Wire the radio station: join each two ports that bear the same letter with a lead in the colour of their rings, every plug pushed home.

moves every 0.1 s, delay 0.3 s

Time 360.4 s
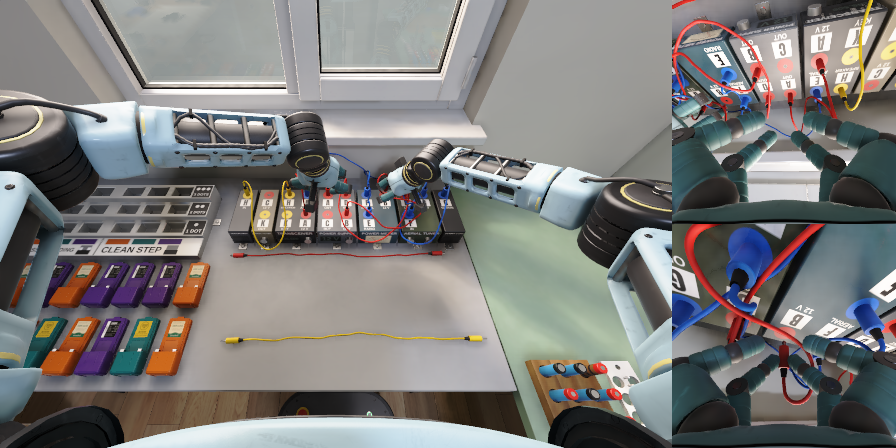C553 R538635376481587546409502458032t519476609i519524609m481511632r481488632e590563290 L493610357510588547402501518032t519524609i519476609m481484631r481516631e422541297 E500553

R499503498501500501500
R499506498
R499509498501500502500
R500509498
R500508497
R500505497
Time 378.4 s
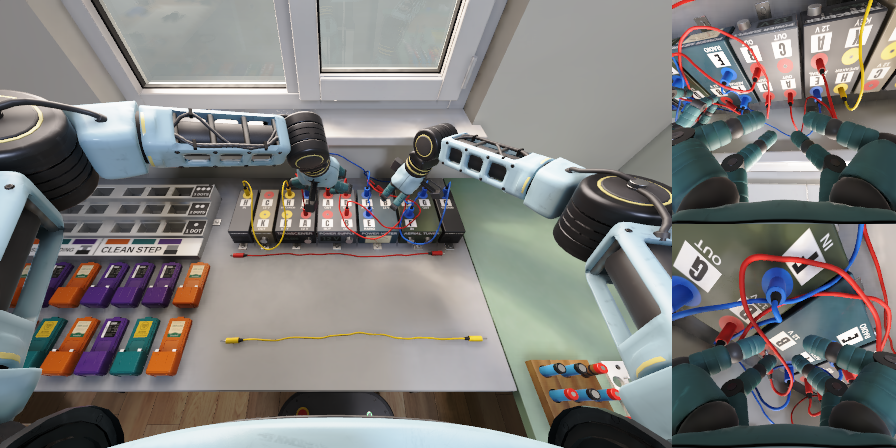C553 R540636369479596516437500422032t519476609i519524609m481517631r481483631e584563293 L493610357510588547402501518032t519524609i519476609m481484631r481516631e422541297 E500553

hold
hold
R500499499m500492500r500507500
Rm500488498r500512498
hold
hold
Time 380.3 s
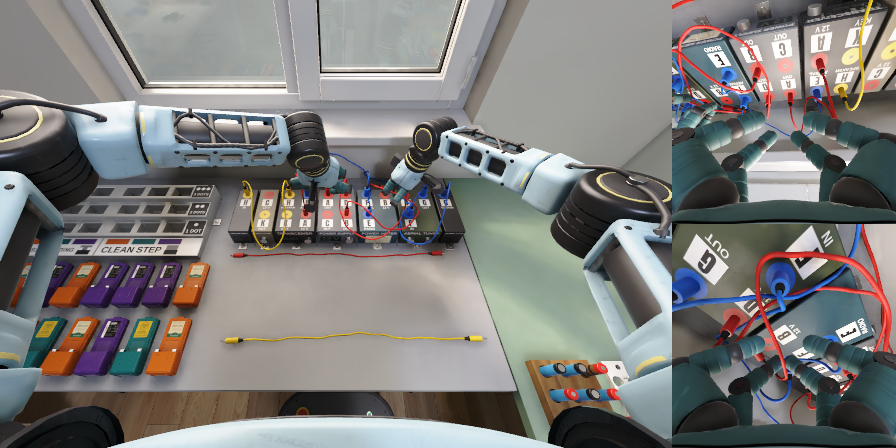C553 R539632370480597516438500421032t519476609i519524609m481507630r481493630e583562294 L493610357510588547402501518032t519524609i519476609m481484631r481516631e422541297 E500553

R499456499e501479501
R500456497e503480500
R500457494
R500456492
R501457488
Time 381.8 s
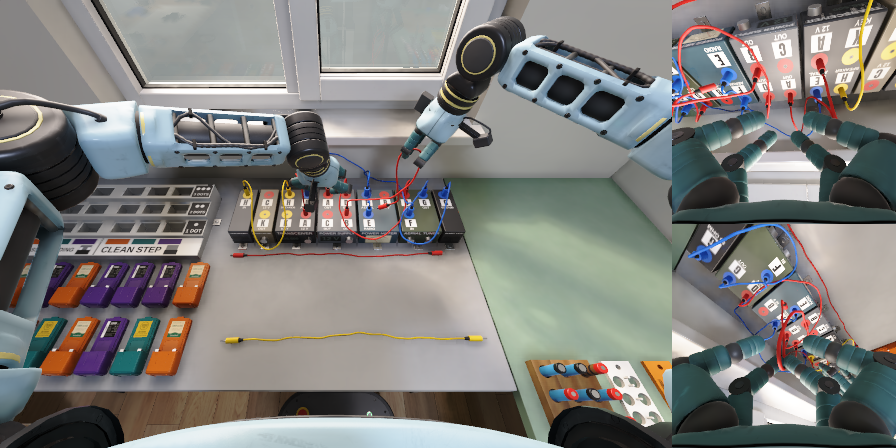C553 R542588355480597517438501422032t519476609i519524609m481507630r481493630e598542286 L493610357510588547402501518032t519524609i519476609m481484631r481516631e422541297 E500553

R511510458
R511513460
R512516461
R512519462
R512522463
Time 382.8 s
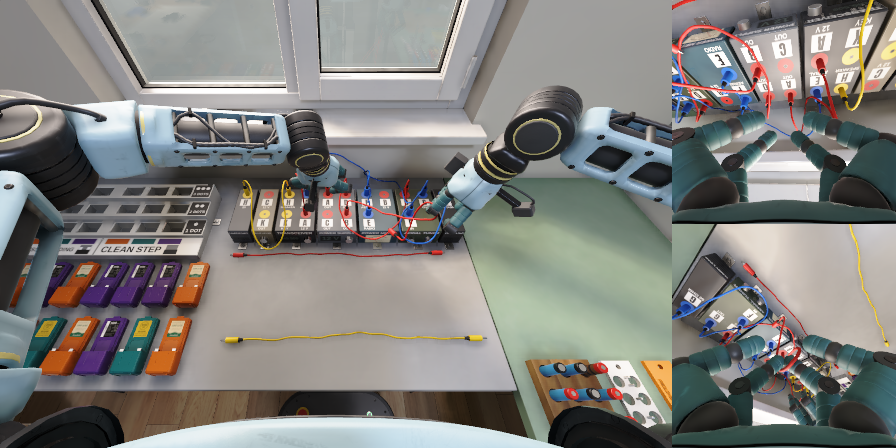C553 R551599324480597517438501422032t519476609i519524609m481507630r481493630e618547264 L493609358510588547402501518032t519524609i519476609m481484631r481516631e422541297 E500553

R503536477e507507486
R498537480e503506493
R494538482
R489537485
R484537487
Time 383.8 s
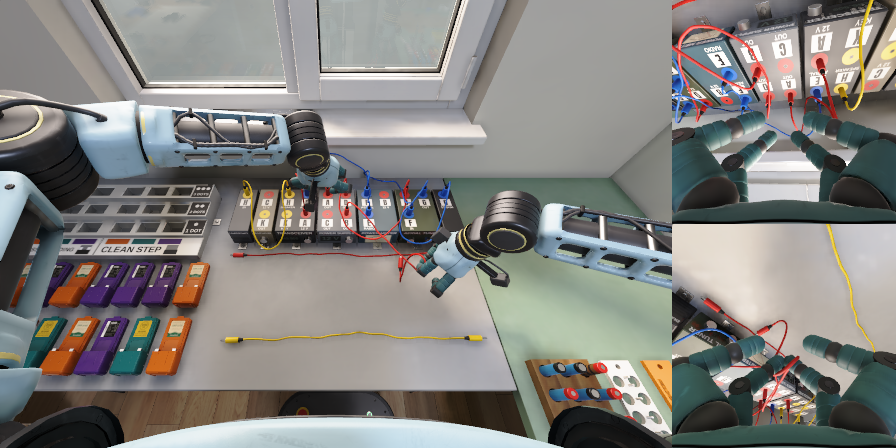C553 R549627309480597516438500421032t519476609i519524609m481507630r481493630e621554258 L493610358510588547402501518032t519524609i519476609m481484631r481516631e422541297 E500553

R470528496
R472524496e480512526
R476520496
R482514497
R488509498
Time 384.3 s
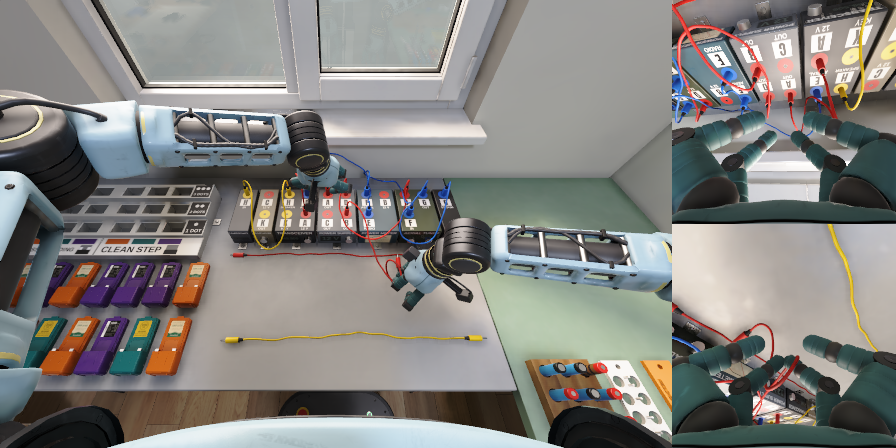C553 R537640307480597515438500421032t519476609i519524609m481507630r481493630e615560268 L493610358510588547402501518032t519524609i519476609m481484631r481516631e422541297 E500553

R493505498
R497502499
hold
hold
hold
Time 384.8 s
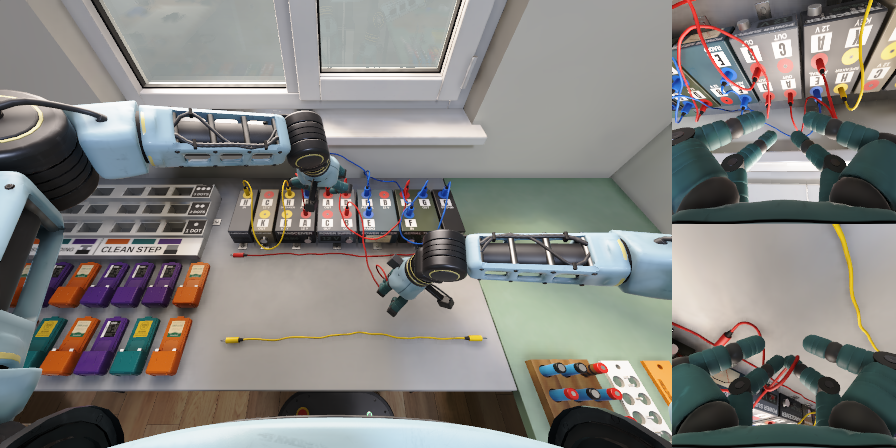C553 R532645306480597516438500421032t519476609i519524609m481507630r481493630e610563274 L493610358510588547402501518032t519524609i519476609m481484631r481516631e422541297 E500553

hold
Rm500516501r500485501
Rm500519503r500481503
Rm500527505r500473505
Rm500527503r500473503
Rm500527500r500473500
Rm500527498r500474498
Rm500522497r500480497
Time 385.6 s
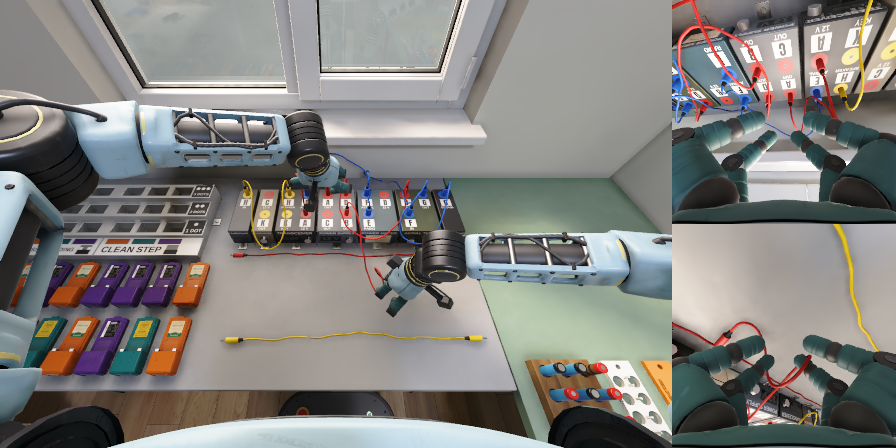C553 R532645306480597516438500421032t519476609i519524609m481523632r481477633e610564274 L493610358510588547402501518032t519524609i519476609m481484631r481516631e422541297 E500553

hold
Rm500508498
Rr500497499
hold
hold
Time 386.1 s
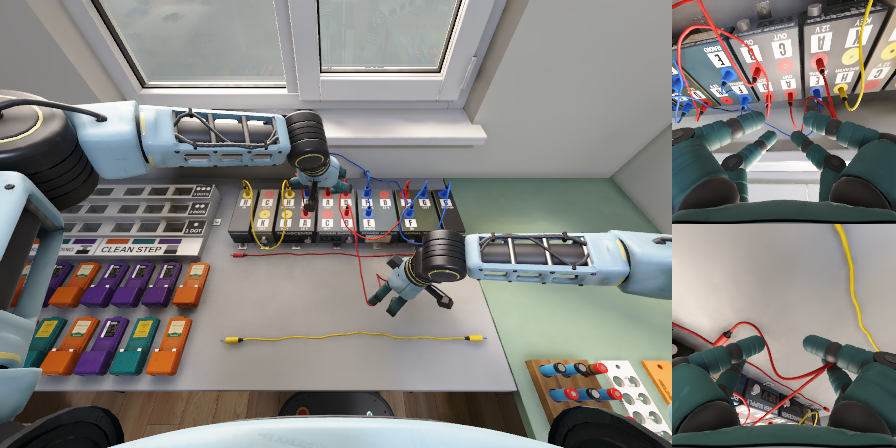C553 R532645307480597516438500421032t519476609i519524609m481554632r481444632e610564274 L493610358510588547402501518032t519524609i519476609m481484631r481516631e422541297 E500553

R500495498
R500489498
R501479497
R502470497
R503462496
R503458496
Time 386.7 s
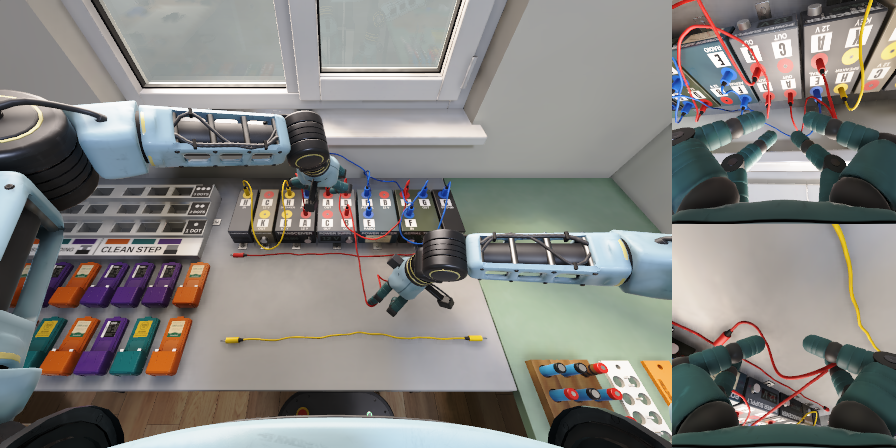C553 R532644306480597516438500422032t519476609i519524609m481556632r481441631e610563274 L493610358510588547402501518032t519524609i519476609m481484631r481516631e422541297 E500553

R503460496
R503466496500500500500
R502475497
R501482497
hold
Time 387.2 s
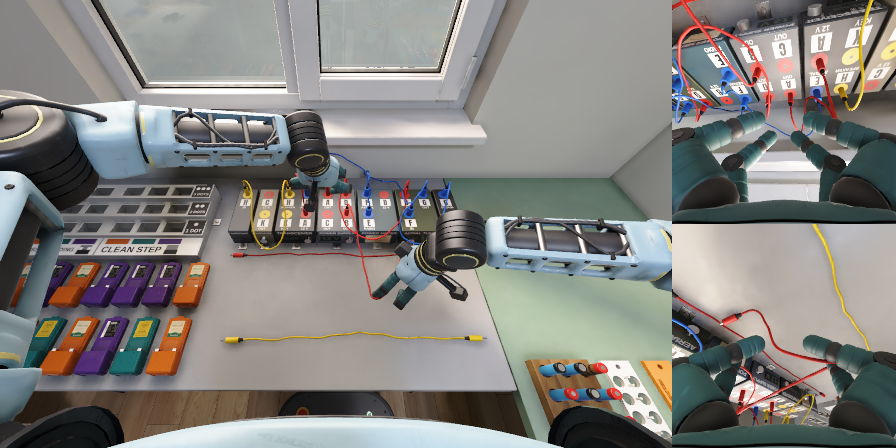C553 R533630305480597516438500422032t519476609i519524609m481557631r481441631e613558271 L493610358510588547402501518032t519524609i519476609m481484631r481516631e422541297 E500553

hold
R499498499
hold
hold
hold
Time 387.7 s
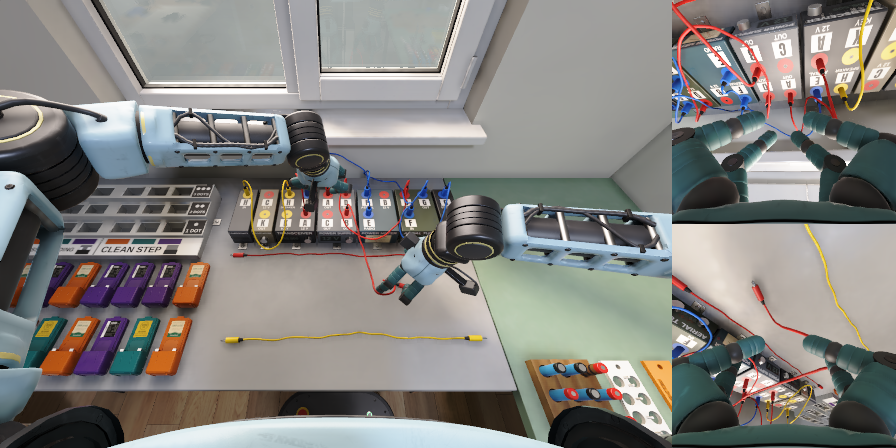C553 R534623305480597516438500422032t519476609i519524609m481557631r481441631e615555269 L493610358510588547402501518032t519524609i519476609m481484631r481516631e422541297 E500553

Rm500492500r500508500
Rm500480502r500519502
Rm500473502r500527502
Rm500473499r500527500
Rm500475498r500526498
Rr500519498
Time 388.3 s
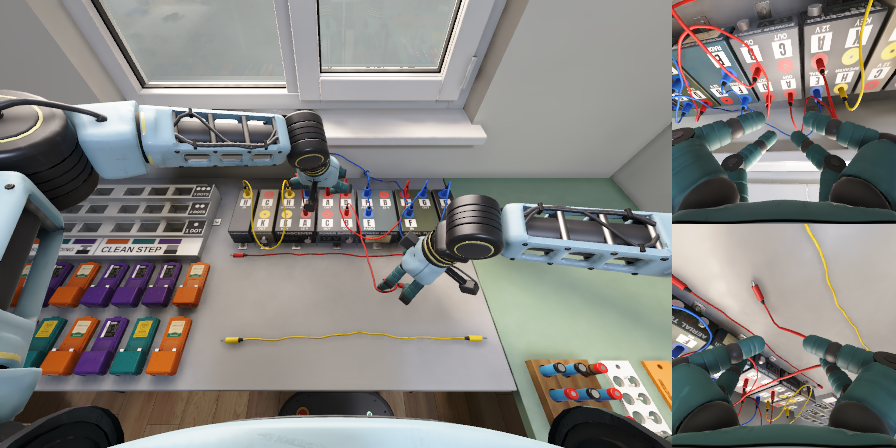C553 R533623305480597516438500422032t519476609i519524609m481546633r481451632e615555269 L493610358510588547402501518032t519524609i519476609m481484631r481516631e422541297 E500553

hold
hold
hold
hold
hold
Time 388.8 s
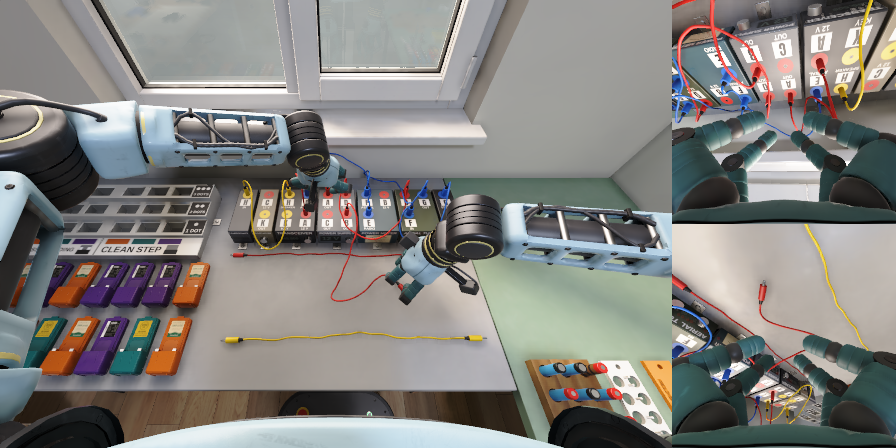C553 R533623305480597516438500422032t519476609i519524609m481518631r481481632e615555269 L493610358510588547402501518032t519524609i519476609m481484631r481516631e422541297 E500553

hold
R500501499
R501504500498501499500
R503508502493505497500
R504511503486510494500
R505512504480515491500e479499526
R504513504475519488500
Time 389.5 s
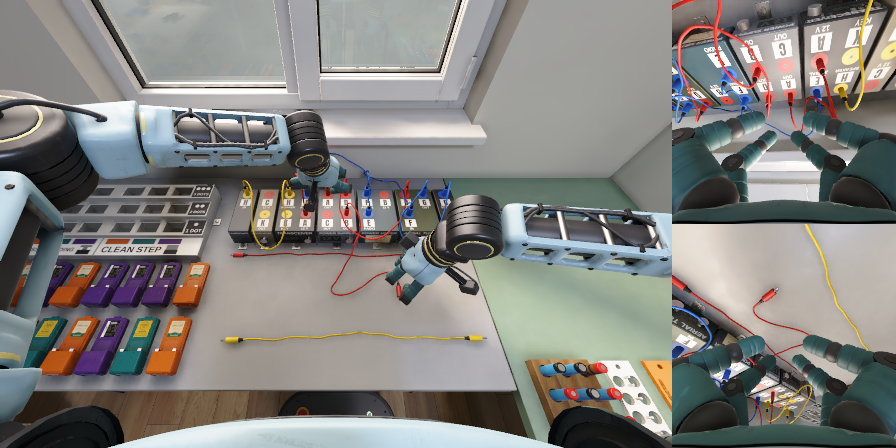C553 R534623305480597516438500422032t519476609i519524609m481517631r481483631e615555269 L493610358510588547402501518032t519524609i519476609m481484631r481516631e422541297 E500553

R504513505473521487500
R503513505472521487500
R503513505472521487500
R503513505472521487500
R503514506472521487500
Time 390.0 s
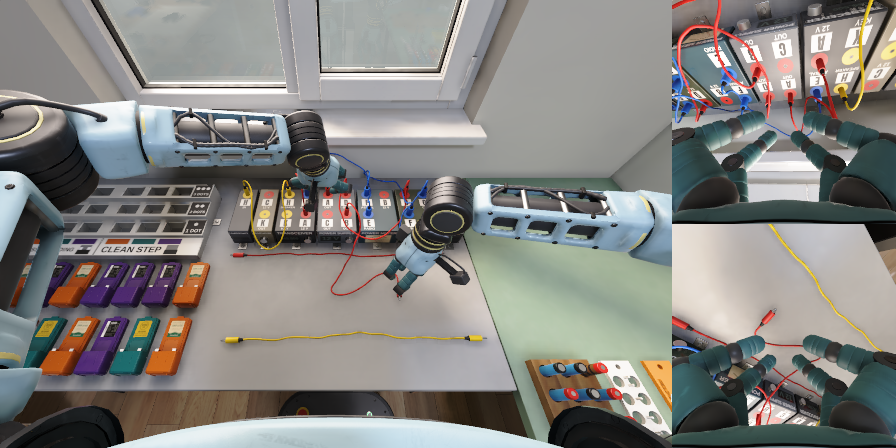C553 R536628306492599492423489437032t519476609i519524609m481517631r481483631e607556278 L493610358510588547402501518032t519524609i519476609m481484631r481516631e422541297 E500553

R503514507472521487500
R502515507472521487500
R502516507472522487500
R502517507472521487500
R503518506474520488500
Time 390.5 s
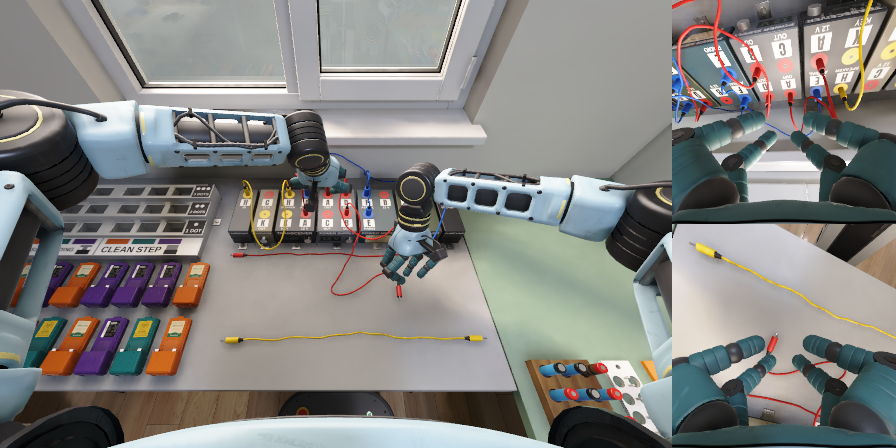C553 R538634308501589454406485468032t519476609i519524609m481517631r481483631e594561288 L493610358510588547402501518032t519524609i519476609m481484631r481516631e422541297 E500553

R502517505478516490500
R502515503484512492500
R501512501491508495500
R501508500
R501505499
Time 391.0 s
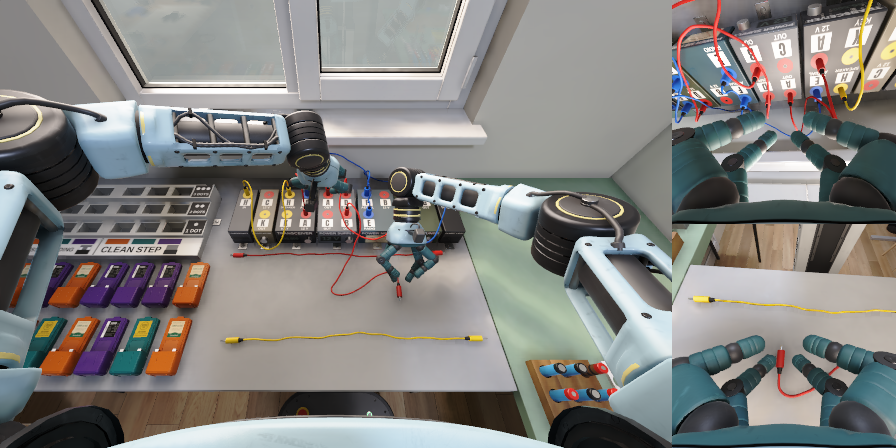C553 R539640310497565424400495500032t519476609i519524609m481517631r481483631e578572293 L493610357510588547402501518032t519524609i519476609m481484631r481516631e422541297 E500553

hold
R500500499500500500500
hold
hold
hold
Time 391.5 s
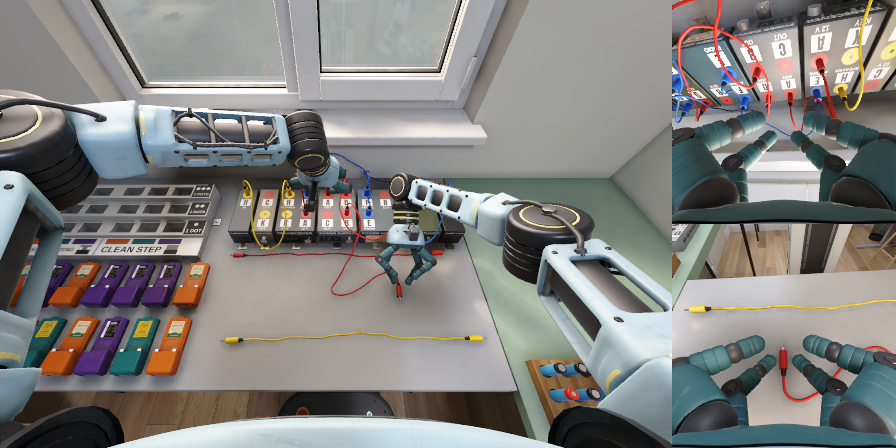C553 R539644311494559419400500507032t519476609i519524609m481517631r481483631e571576293 L493610357510588547402501518032t519524609i519476609m481484631r481516631e422541297 E500553

Rm500498500r500502500
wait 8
R500503496
R501506494
R501512493500499500500
R501517494
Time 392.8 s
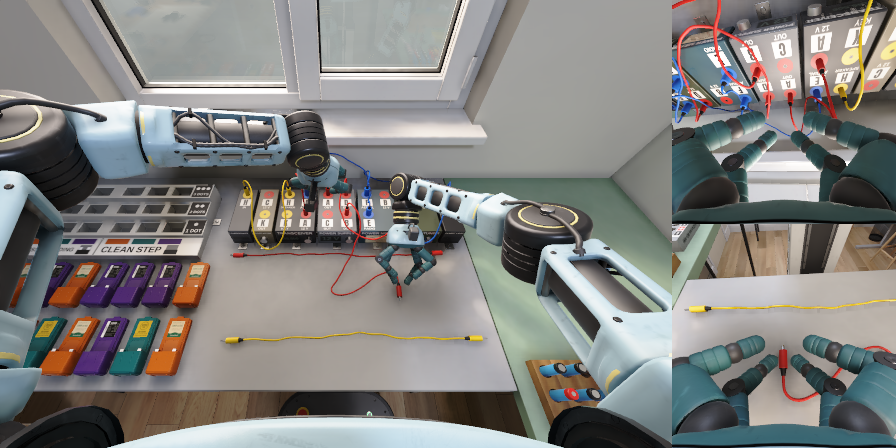C553 R539644311494559419400500507032t519476609i519524609m481515631r481485631e571576293 L493610358510588547402501518032t519524609i519476609m481484631r481516631e422541297 E500553

R500519495
R500517497
R500513498
R500509498
hold
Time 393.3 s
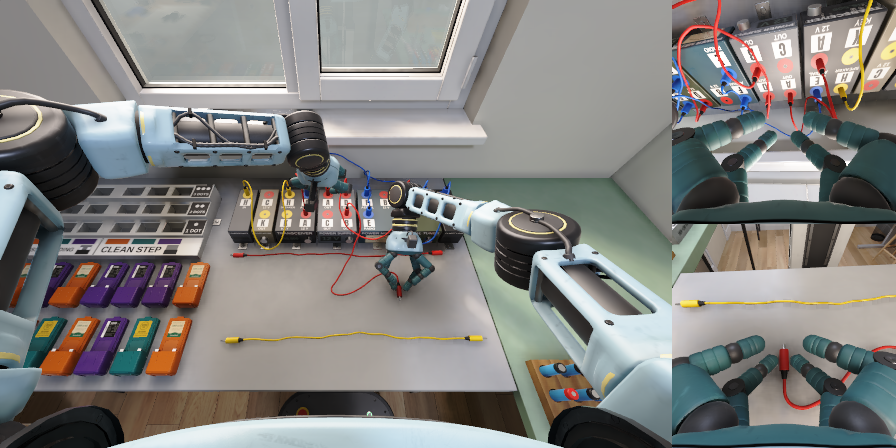C553 R539649309495558419400500506032t519476609i519524609m481515631r481485631e569579292 L493610358510588547402501518032t519524609i519476609m481484631r481516631e422541297 E500553

hold
hold
hold
Rm500491499r500509499
Rm500484495r500516495
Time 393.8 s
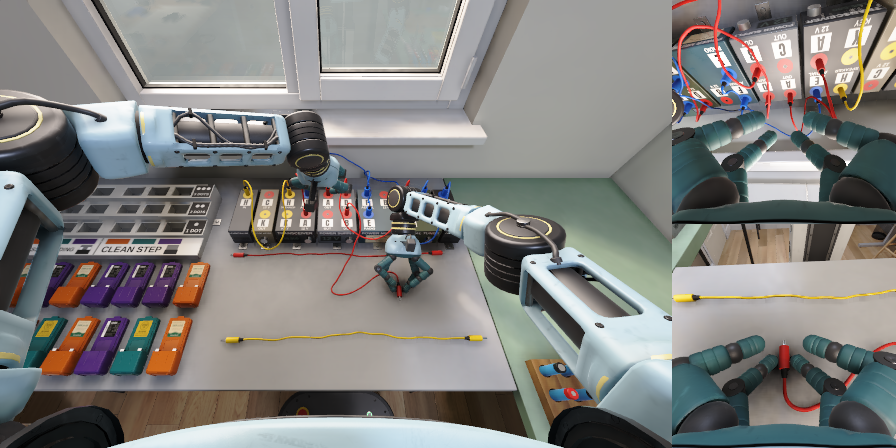C553 R539652310495559419400500506032t519476609i519524609m481515631r481485631e566581292 L493610358510588547402501518032t519524609i519476609m481484631r481516631e422541297 E500553

hold
Rm500490496r499513495
Rr499512496
Rr499511496
Rr499511496
Rm499491497r498510497
Rm499491497r498510497
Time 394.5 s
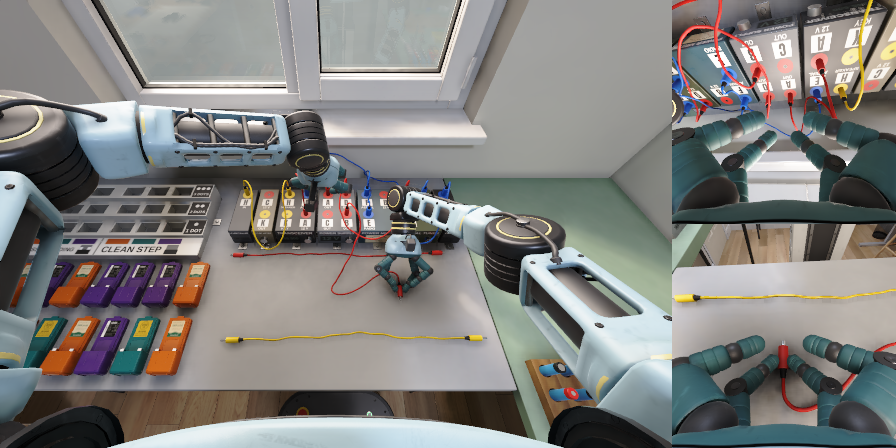C553 R539652310495559419400500506032t519476609i519524609m481511631r481487632e566581292 L493610358510588547402501518032t519524609i519476609m481484631r481516631e422541297 E500553

Rm499491497r498509497
Rm499491497r498509497
Rm499491497r498509497
Rm499491497r497508498
Rm499491497r497508498
R500500498m499492497r497507498
R500498498m499492497r497507498
R500494498m499492497r497506498
R500488500m499492497r496506498e505491503
R500483502m499491496r496507498
R501481503m499492496r496507498
R500483503m499492496r495507498
R500486503m499492497r495508498
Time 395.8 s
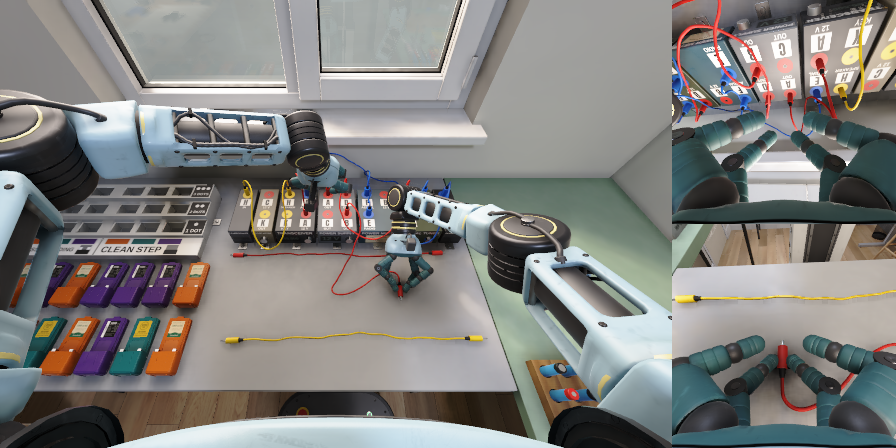C553 R539651309495559419400500506032t519476609i519524609m481510631r481486632e567580292 L493610358510588547402501518032t519524609i519476609m481484631r481516631e422541297 E500553

R500491502m499493497r495508498
hold
hold
hold
hold
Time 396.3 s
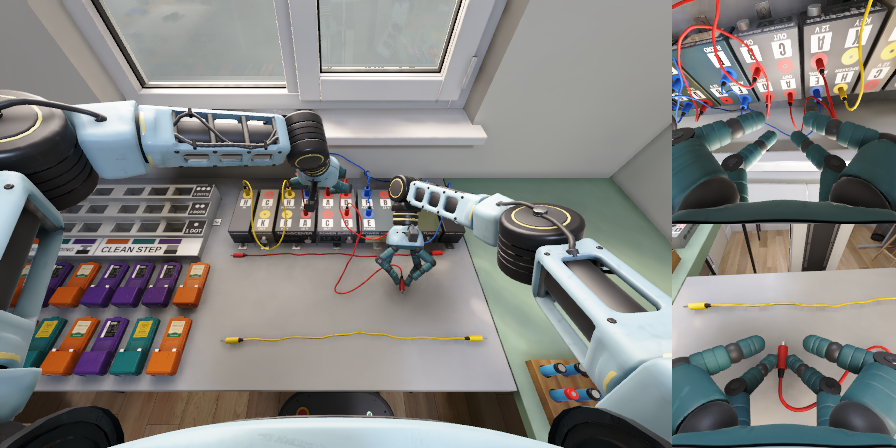C553 R539645311495559419400500506032t519476609i519524609m481509631r481485633e569576293 L493610358510588547402501518032t519524609i519476609m481484631r481516631e422541297 E500553

R499492500
R499484502502499500500
R499470510508497502500
R499461516516495504500
R499458522525493506500e536459501
R500460524532491507500
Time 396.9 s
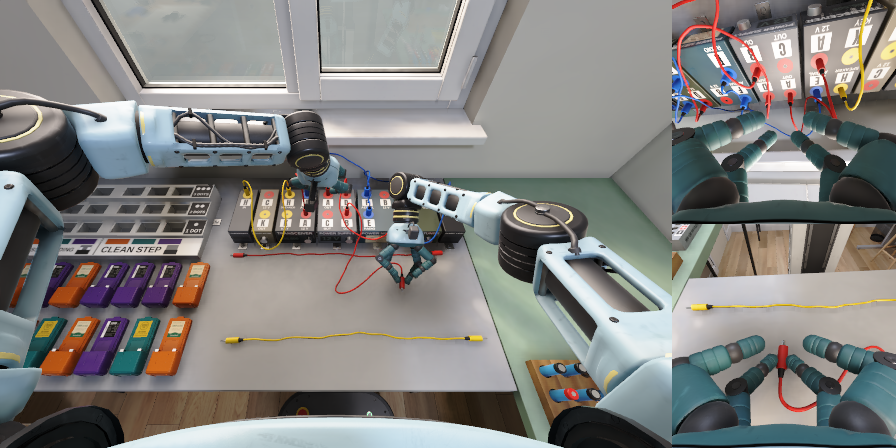C553 R539643312495559419400500506032t519476609i519524609m481509631r481485633e570575294 L493610357510588547402501518032t519524609i519476609m481484631r481516631e422541297 E500553

R500465525536489509500
R501468526538489509500
R500471528538488510500
R501473531539489510500
R501476533539488510500e532481481
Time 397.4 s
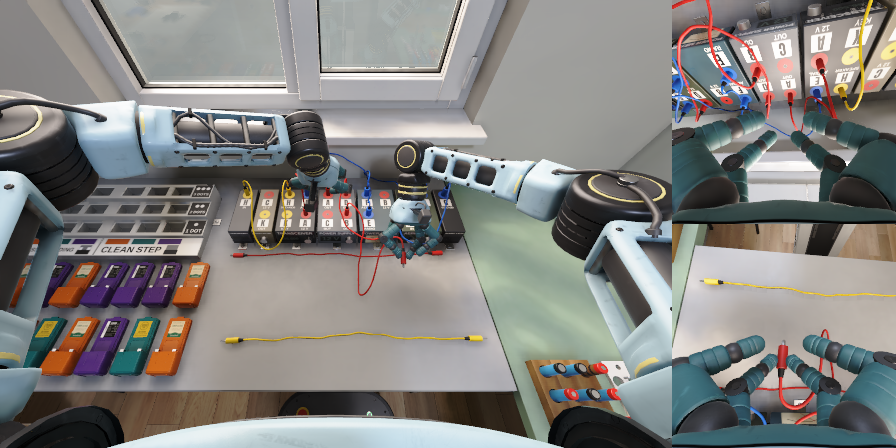C553 R539629321497582443400493494032t519476609i519524609m481509631r481485633e584561293 L493610357510588547402501518032t519524609i519476609m481484631r481516631e422541297 E500553

R500478534539489509500
R500481535539488509500
R500482537539488509500
R500485539539488510500
R501488543538489509500
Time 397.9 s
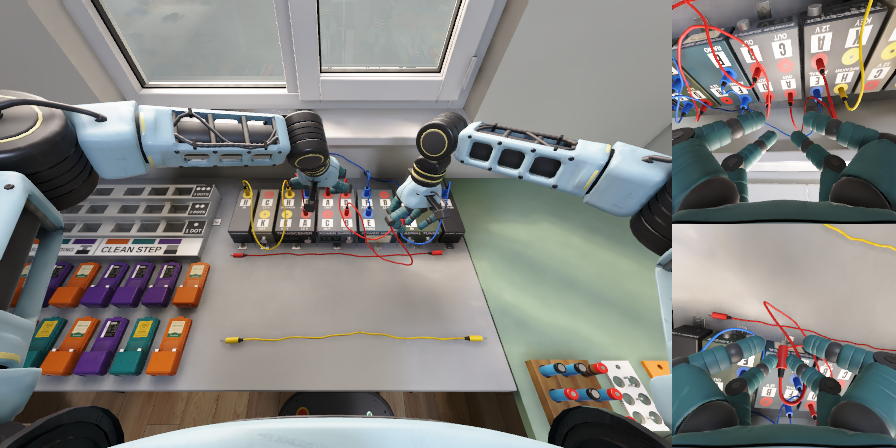C553 R540619335491599492404489473032t519476609i519524609m481509631r481485633e598552286 L493610358510588547402501518032t519524609i519476609m481484631r481516631e422541297 E500553

R500493552533491508500
R498500561526492506500e493510506
R497517563517495504500e479514518
R496537558
R497551543
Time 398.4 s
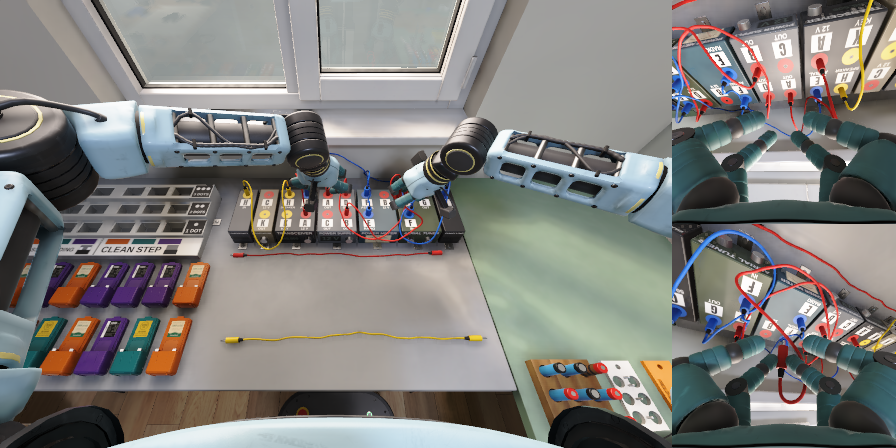C553 R539614353476589539411496454032t519476609i519524609m481509631r481485633e607552279 L493610358510588547402501518032t519524609i519476609m481484631r481516631e422541297 E500553

R498556528
R499547513
R500533505501501500500
R500520500
R500511499
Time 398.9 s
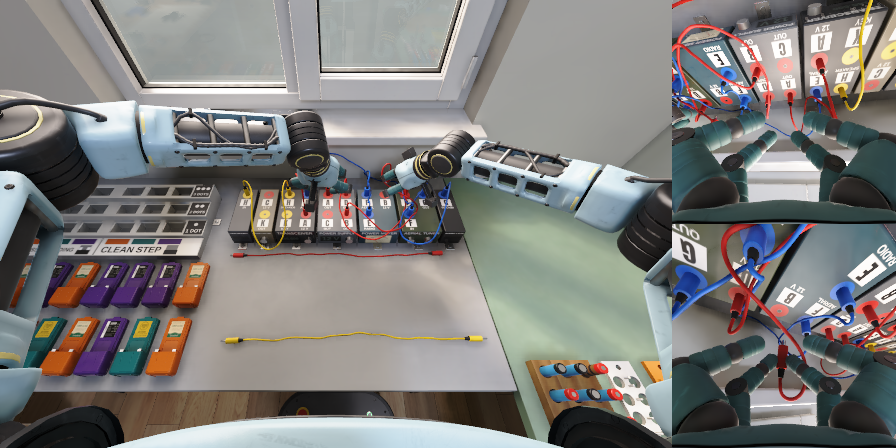C553 R538626374471582550414500449032t519476609i519524609m481509631r481485633e597560286 L493610357510588547402501518032t519524609i519476609m481484631r481516631e422541296 E500553

R499506499
hold
hold
hold
R500500498
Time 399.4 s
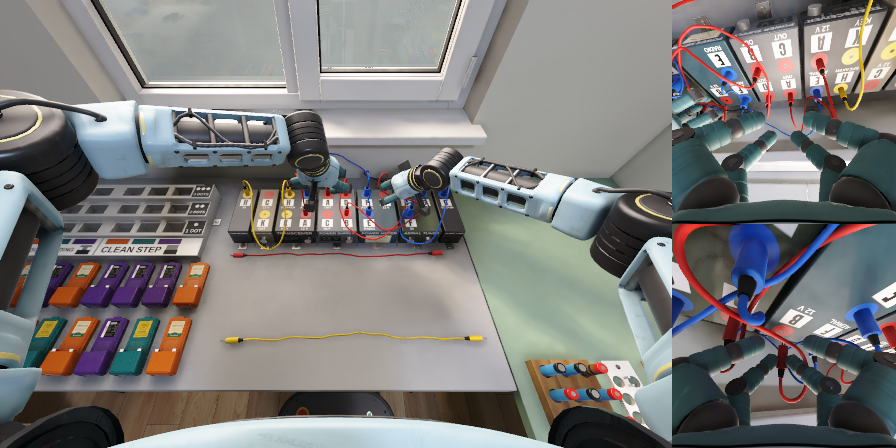C553 R538635376471581551413500450032t519476609i519524609m481509631r481485633e594565287 L493610358510588547402501518032t519524609i519476609m481484631r481516631e422541297 E500553

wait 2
R500503498505500498500
R500505498508500496500
R499507497508500496500
R499506498506500498500
R499505498
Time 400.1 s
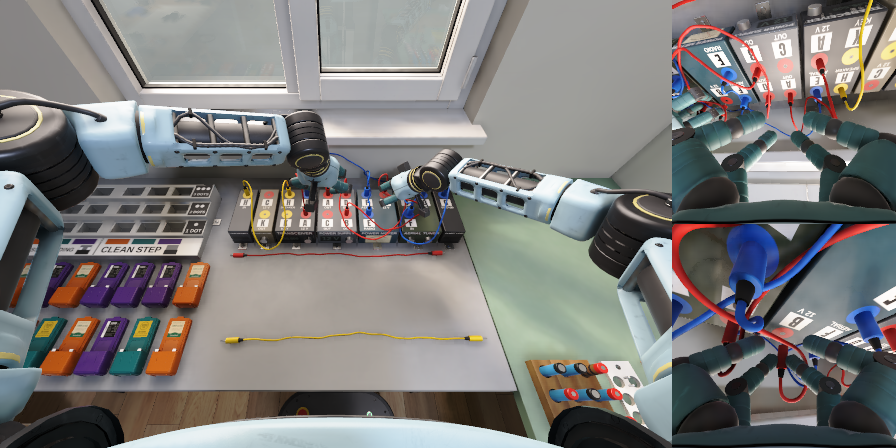C553 R538636376471581552413501450032t519476609i519524609m481509631r481485633e594565287 L493610357510588547402501518032t519524609i519476609m481484631r481516631e422541297 E500553

R500505498
R499504498
R499504499
R499503499
R500503499
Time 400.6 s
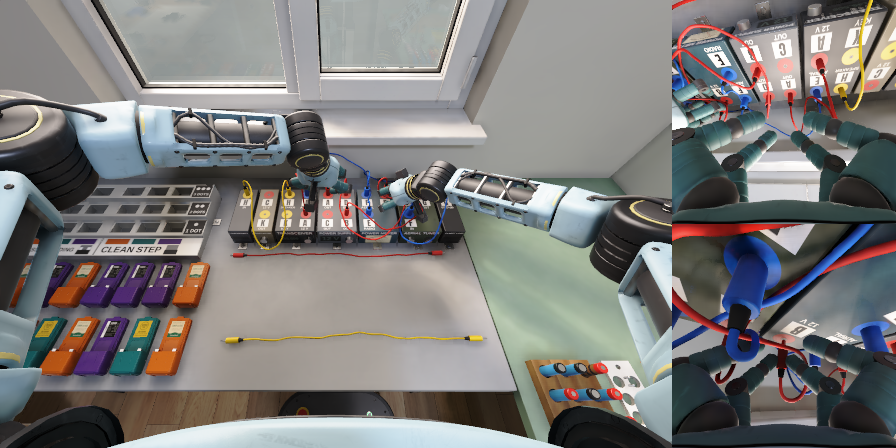C553 R538638376474578558414508450032t519476609i519524609m481509631r481485633e595566287 L493610358510588547402501518032t519524609i519476609m481484631r481516631e422541297 E500553

R500503499
hold
hold
hold
R499499499
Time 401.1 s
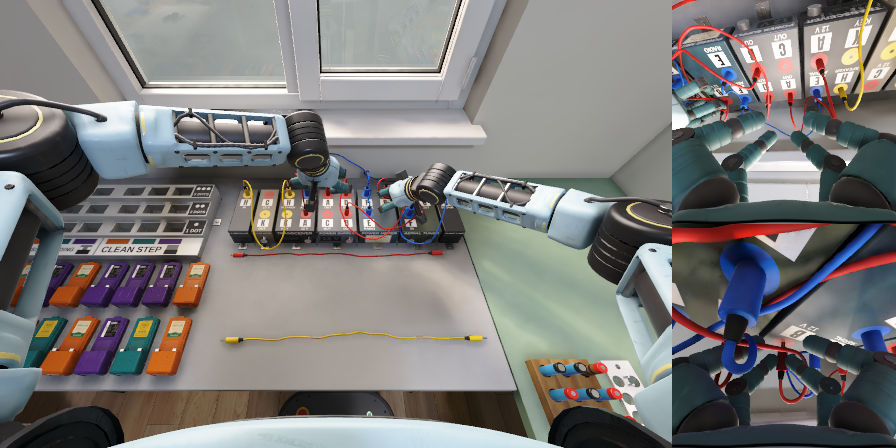C553 R538639376474577558414508450032t519476609i519524609m481509630r481485633e594567287 L493610358510588547402501518032t519524609i519476609m481484631r481516631e422541297 E500553

R499498499
R500497498498500499500
R500497498497500498500
R500497498497500498500
R499499498
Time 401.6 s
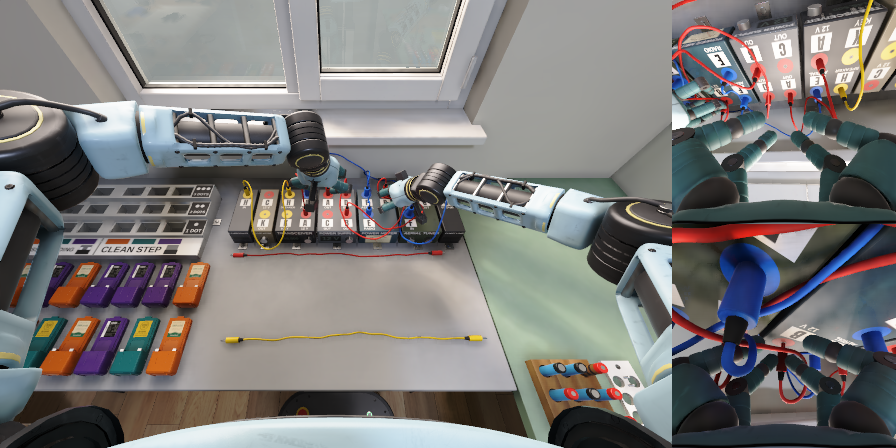C553 R538639376474577558413508450032t519476609i519524609m481509630r481486633e594567287 L493610358510588547402501518032t519524609i519476609m481484631r481516631e422541297 E500553

Re497497502
R500501499
R500502499
hold
hold
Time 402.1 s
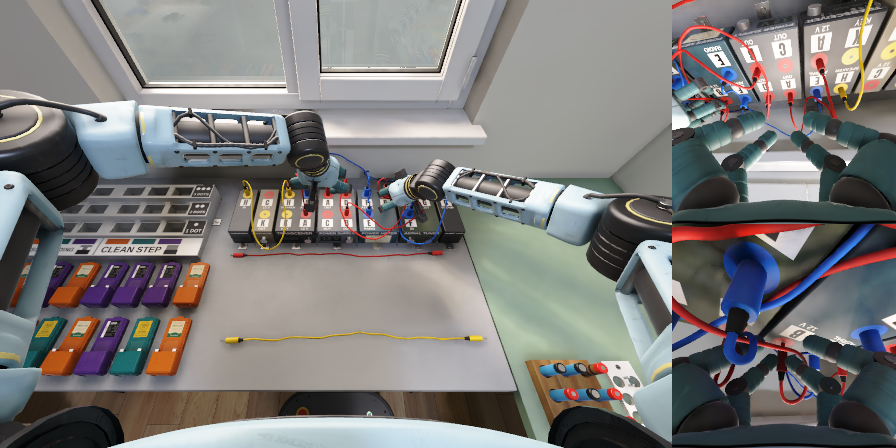C553 R538639375475580555414508450032t519476609i519524609m481509630r481486633e594566287 L493610358510588547402501518032t519524609i519476609m481484631r481516631e422541297 E500553

hold
hold
R500499499
R499496499
R499495499
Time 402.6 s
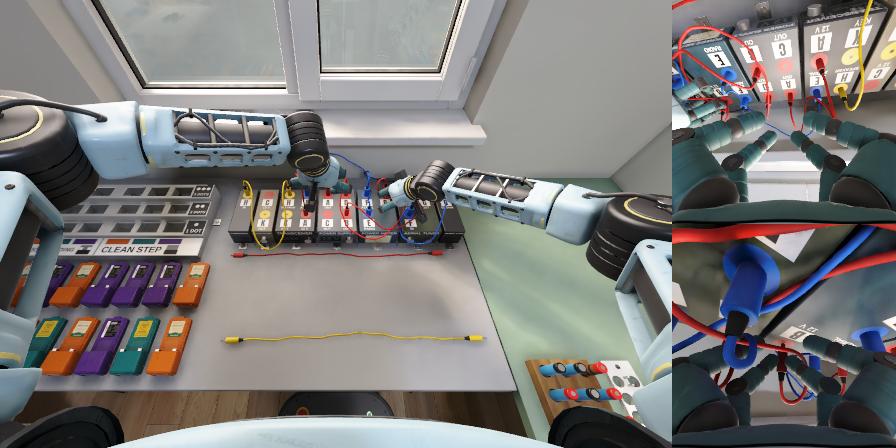C553 R538640376475580555414508450032t519476609i519524609m481507629r481488632e593566288 L493610358510588547402501518032t519524609i519476609m481484631r481516631e422541297 E500553

R500495498
hold
R500498497
R500499497
hold
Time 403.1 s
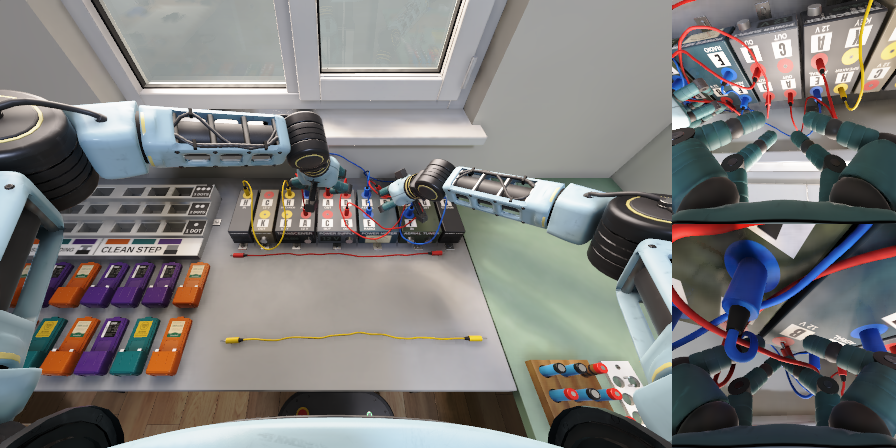C553 R538639375475580555414508450032t519476609i519524609m481504629r481491631e594565288 L493610358510588547402501518032t519524609i519476609m481484631r481516631e422541297 E500553

hold
hold
R499497498
R500494498499499499500
R501489498495495497500
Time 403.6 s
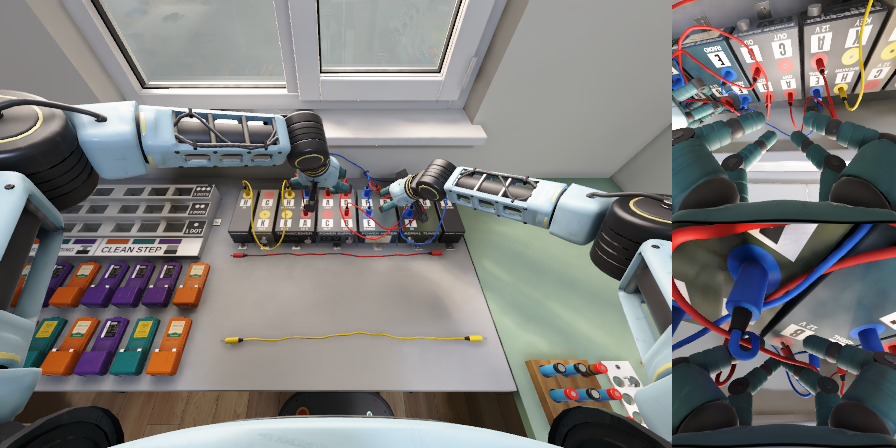C553 R539639375475580555414508450032t519476609i519524609m481504629r481491631e594565287 L493610358510588547402501518032t519524609i519476609m481484631r481516631e422541297 E500553

R502484498492492496500
R503481497488488494500
R503478495486486493500
R503477493484485492500
R503478492484485493500
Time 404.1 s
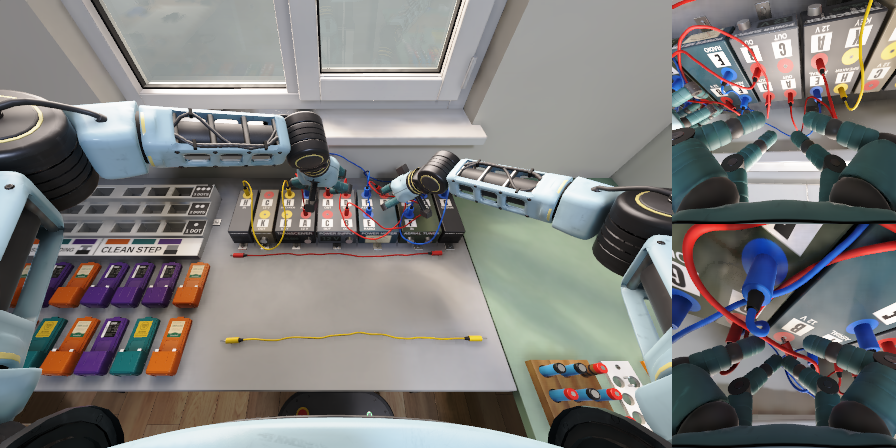C553 R539636375475583550417508445032t519476609i519524609m481504629r481491631e594563288 L493610358510588547402501518032t519524609i519476609m481484631r481516631e422541297 E500553

R502480492486486494500
R502484492489489495500
R501488493492493497500
R501492495496496498500
hold
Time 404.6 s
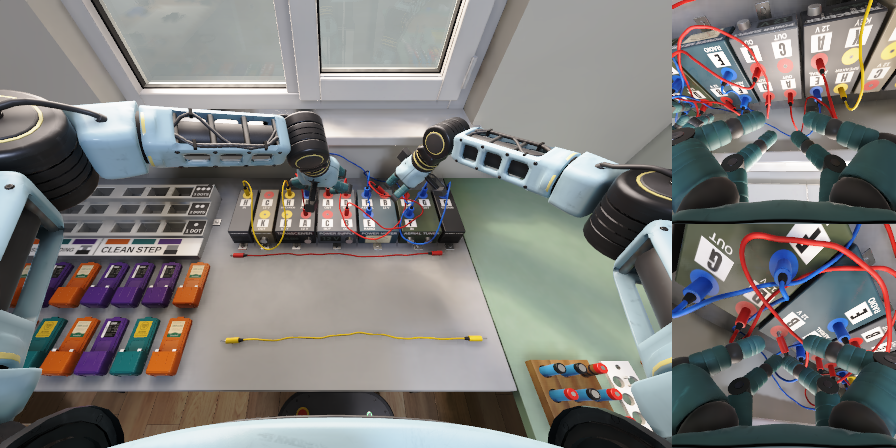C553 R541628372476593527429502429032t519476609i519524609m481504629r481491631e590559291 L493610357510588547402501518032t519524609i519476609m481484631r481516631e422541297 E500553

hold
R500498498
hold
hold
hold
hold
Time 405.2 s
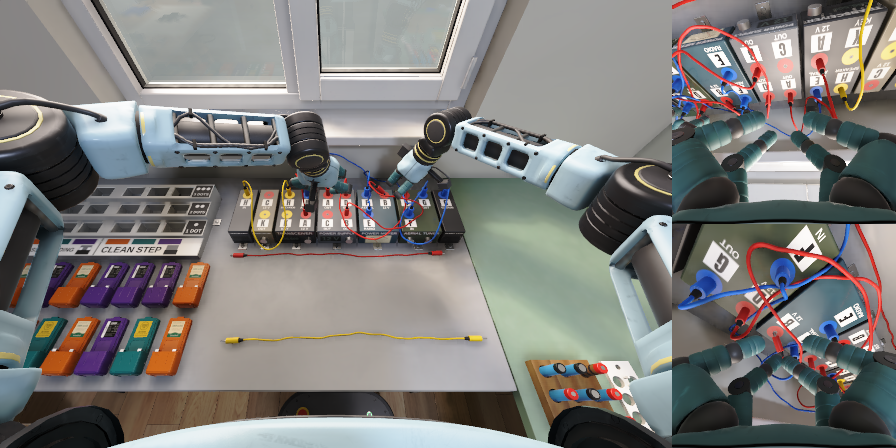C553 R541625371477595521433500426032t519476609i519524609m481504629r481491631e588558292 L493610357510588547402501518032t519524609i519476609m481484631r481516631e422541297 E500553

Rm500512503r500492500
hold
Rm500511502r500493500
hold
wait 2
Rm500501500
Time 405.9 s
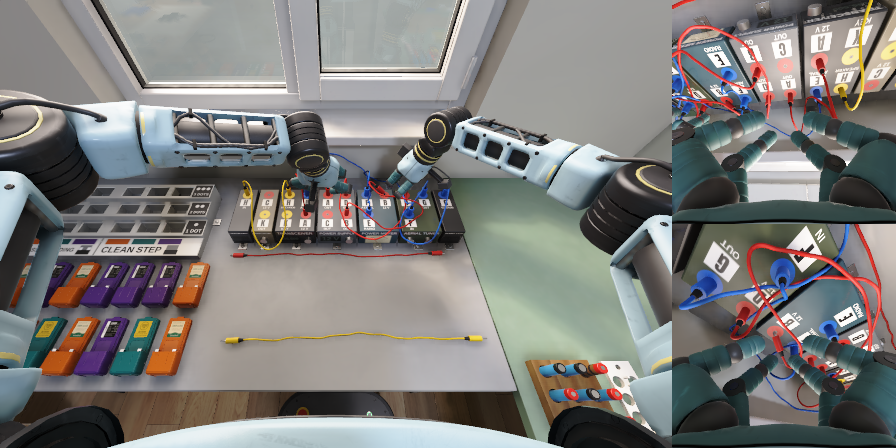C553 R541625370477595521433500426032t519476609i519524609m481514631r481484631e589557292 L493610357510588547402501518032t519524609i519476609m481484631r481516631e422541297 E500553

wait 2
R500501497
R500503496
R500506494499499499500
R500510493499498498500
R500513492498497498500
R500516493498497498500
R500517494498497498500e493505502
